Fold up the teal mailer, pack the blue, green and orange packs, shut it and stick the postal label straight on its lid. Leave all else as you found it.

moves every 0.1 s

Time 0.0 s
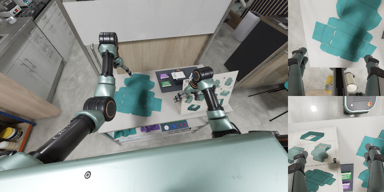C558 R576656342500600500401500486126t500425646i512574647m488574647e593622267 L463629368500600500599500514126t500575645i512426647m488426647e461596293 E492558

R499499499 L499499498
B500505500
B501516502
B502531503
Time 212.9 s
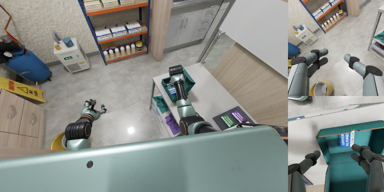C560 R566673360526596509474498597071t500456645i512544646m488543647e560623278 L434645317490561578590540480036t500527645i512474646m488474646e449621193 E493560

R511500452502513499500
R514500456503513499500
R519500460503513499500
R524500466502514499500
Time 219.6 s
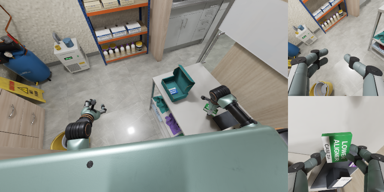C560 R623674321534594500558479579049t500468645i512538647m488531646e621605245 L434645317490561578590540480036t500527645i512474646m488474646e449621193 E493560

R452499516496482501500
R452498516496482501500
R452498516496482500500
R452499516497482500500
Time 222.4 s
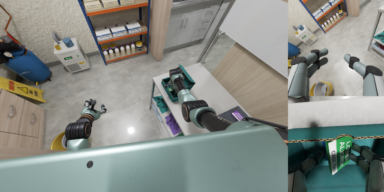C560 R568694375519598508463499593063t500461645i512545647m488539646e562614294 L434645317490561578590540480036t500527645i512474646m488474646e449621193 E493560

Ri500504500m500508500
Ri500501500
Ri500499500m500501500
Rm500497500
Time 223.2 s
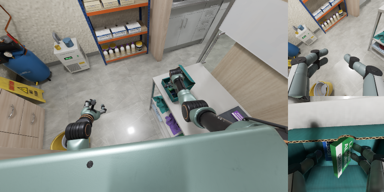C560 R568694375519598508463500593068t500459645i512546647m488542647e562614294 L434645317490561578590540480036t500527645i512474646m488474646e449621193 E493560

Rm500499500
R501499499
hold
hold
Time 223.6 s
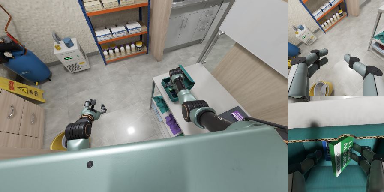C560 R568694375519598508463500593068t500459645i512546647m488541647e562614294 L434645317490561578590540480036t500527645i512474646m488474646e449621193 E493560

hold
hold
hold
R500498500t500493500i500507500m500506500
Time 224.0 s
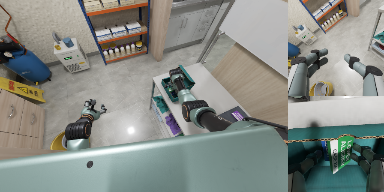C560 R568694375519598508463500593068t500459645i512546647m488541647e562614294 L434645317490561578590540480036t500527645i512474646m488474646e449621193 E493560

Ri500508500
R499497501i500506500
R499496500i500499500
R499491500i500495500
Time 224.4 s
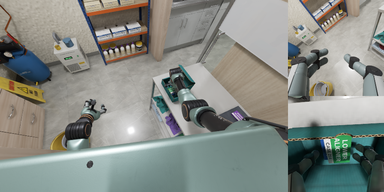C560 R568693376519598508463500593080t500452645i512551647m488547647e562613295 L434645317490561578590540480036t500527645i512474646m488474646e449621193 E493560

R500486499
R500482499
R500483499
R500489499
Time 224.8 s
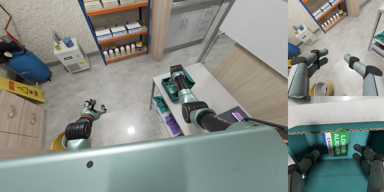C560 R568686376519598508463500593078t500452645i512547647m488547647e563615293 L434645317490561578590540480036t500527645i512474646m488474646e449621193 E493560

hold
hold
R495480496501500498500
R491462492501499496500t500496500i500504500m500504500
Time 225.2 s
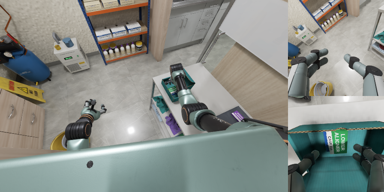C560 R567683375520598508463500593078t500452645i512547647m488547647e562616291 L434645317490561578590540480036t500527645i512474646m488474646e449621193 E493560

R493465484500495498500 L500499499
R501478476499489500500i500503500
R509489469498485502500m500502500
R514494466496483503500
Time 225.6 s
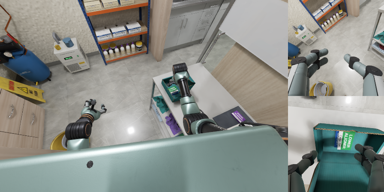C560 R567672366519597511450500587085t500448645i512551647m488550647e565622281 L434645317490561578590540480036t500527645i512474646m488474646e450621193 E493560

R516497466496482504500
R515497466496482505500
R516497467496482505500
R518496468496482504500
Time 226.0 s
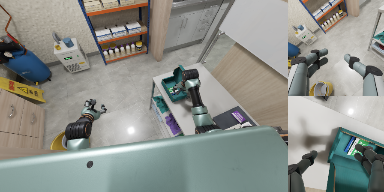C560 R575671351509599509426501568085t500448645i512551647m488551647e577626269 L434645317490561578590540480036t500527645i512474646m488474646e449621193 E493560

R522496471496484504500
R526497474497488503500
R533496478499498501500
R538495481500508500500
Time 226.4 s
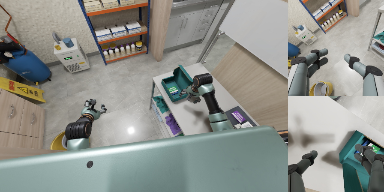C560 R587670340506600507420501560085t500448645i512551647m488551647e595622260 L434645317490561578590540480036t500527645i512474646m488474646e449621193 E493560

R543495484500512499500
R546495488500513499500
R549495489501514498500
R549494490501513498500
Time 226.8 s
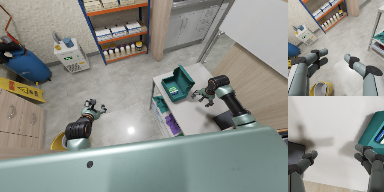C560 R607668335509599506433502574085t500448645i512551647m488551647e616609254 L434645317490561578590540480036t500527645i512474646m488474646e449621193 E493560

R548494490501512499500
R548494490501513499500
R548494489501513498500
R548494489501513498500
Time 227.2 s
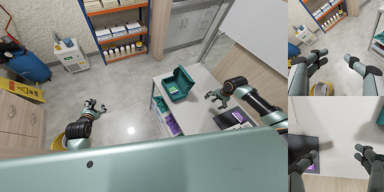C560 R628666331513599506448502585085t500448645i512551647m488551647e631591252 L434645317490561578590540480036t500527645i512474646m488474646e449621194 E493560

R548494490501513498500
R548494490501513498500
R548494490501513498500
R547494490501512498500
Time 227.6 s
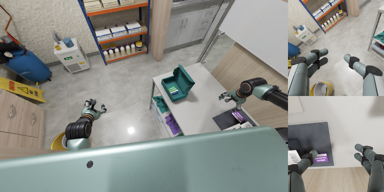C560 R650664328516599504466502594085t500448645i512551647m488551647e639572254 L434645317490561578590540480036t500527645i512474646m488474646e449621194 E493560

R547494490501512498500
R549494490501513498500
R547494490501513499500
R548494489501513498500
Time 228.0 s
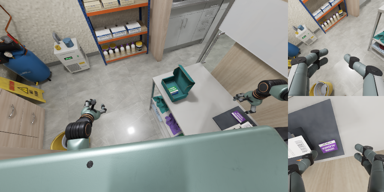C560 R671662324519598502485501599085t500448645i512551647m488551647e641564256 L434645317490561578590540480036t500527645i512474646m488474646e449621193 E493560

R549494489501513498500
R544495490501512498500
R526496493
R508498497500502499500
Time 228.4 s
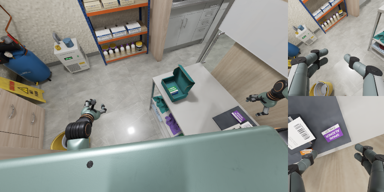C560 R686661321520598501498500600085t500448645i512551647m488551647e639571256 L433645317490561578590540480036t500527645i512474646m488474646e448621194 E493560

L498500499
hold
hold
hold
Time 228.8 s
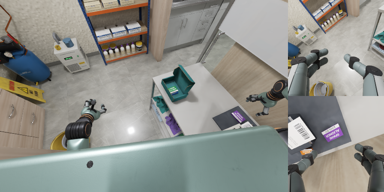C560 R686661321521598501498500600085t500448645i512551647m488551647e639572256 L433645317490561578590540480036t500527645i512474646m488474646e448621193 E493560

hold
hold
R498498499
hold
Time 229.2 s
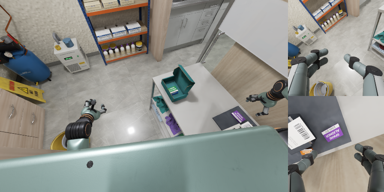C560 R686661321521598501498500600085t500448645i512551647m488551647e639572256 L433645317490561578590540480036t500527645i512474646m488474646e448621193 E493560

hold
hold
B497499500
B488494500
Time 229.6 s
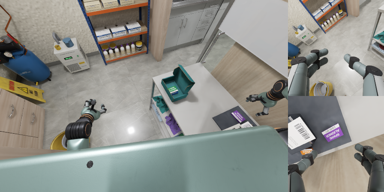C560 R686661321521598500498500600085t500448645i512551647m488551647e639571256 L433645317490562578590540480036t500527645i512474646m488474646e448621193 E493560

B475487501
B463481501
B454477501
B448474501
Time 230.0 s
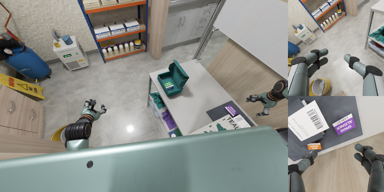C560 R686661320521598500498500600085t500448645i512551647m488551647e640571255 L434645316490561578590539480036t500527645i512474646m488474646e449621191 E493560

B446473501
B447473501
B454477501
B463482501
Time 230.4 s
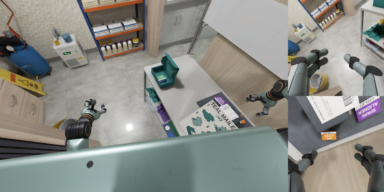C560 R685661322520598501498499600085t500448645i512551647m488551647e637572260 L433645318490561579590540481036t500527645i512474646m488474646e446621197 E493560

B473487500
B486493500
hold
hold
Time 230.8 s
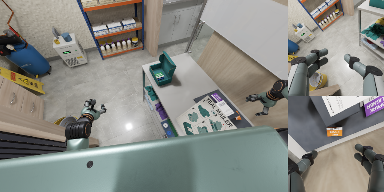C560 R685661322521598501498500600085t500448645i512551647m488551647e638571257 L433645318490561578590540481036t500527645i512474646m488474646e447622195 E493560

hold
hold
hold
hold
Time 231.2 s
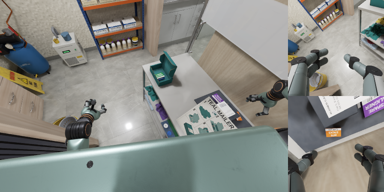C560 R686661321521598501498500600085t500448645i512551647m488551647e639571256 L433645317490561578590540480036t500527645i512474646m488474646e448621193 E493560

hold
hold
hold
hold
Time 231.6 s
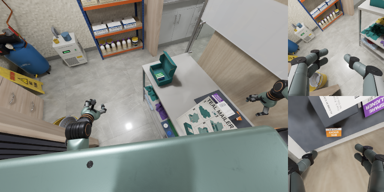C560 R686661321521598501498500600085t500448645i512551647m488551647e639571256 L433645317490561578590540480036t500527645i512474646m488474646e448621193 E493560

R499502499 L499502499
R500509498e499511500 L500509498e502509500
R499517498e500518500 L500517498e502518500
R499522499e499525500 L499523499e501522500
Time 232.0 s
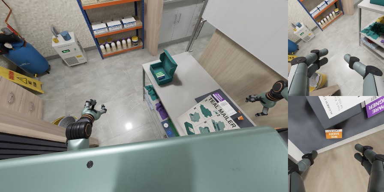C560 R686662321520598501498500600085t500448645i512551647m488551647e639571256 L433646317490561578590540480036t500527645i512474646m488474646e448620193 E493560

R499523500e498528500 L498524500e501520500
R499521500e499524500 L498523499e501520500
R499517499e501517500 L499518499e501522500
R500507499e503506500 L499509499e501518501
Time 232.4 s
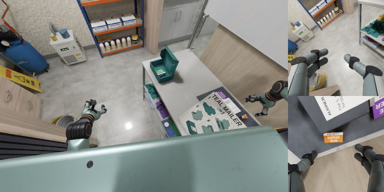C560 R686662321521598501498500600085t500448645i512551647m488551647e639572256 L433646317490561578590540480036t500527645i512474646m488474646e448620193 E493560

hold
R499498499
hold
hold
hold
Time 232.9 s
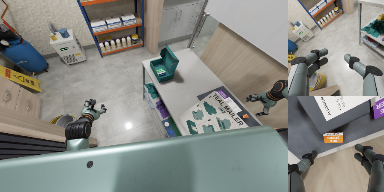C560 R686661321521598501498500600085t500448645i512551647m488551647e639571256 L433645317490561578590540480036t500527645i512474646m488474646e448621193 E493560

E490499
E465498
E431496
E402495
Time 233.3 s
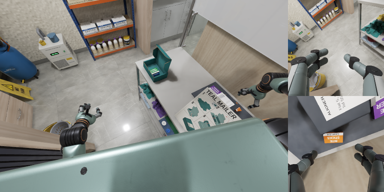C560 R678661335521598502490500600085t500448645i512551647m488551647e637571267 L427645311484561577591540487036t500527645i512474646m488474646e451621189 E489560

E388494
E395495
E420496
hold
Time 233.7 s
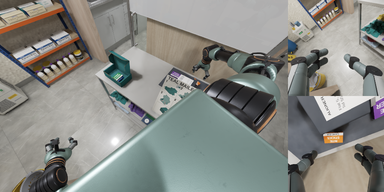C559 R611661404517598511445500583085t500448645i512551647m488551647e606572324 L400645266450561561586540531036t500527645i512474646m488474646e478622169 E461559

hold
hold
hold
hold
hold
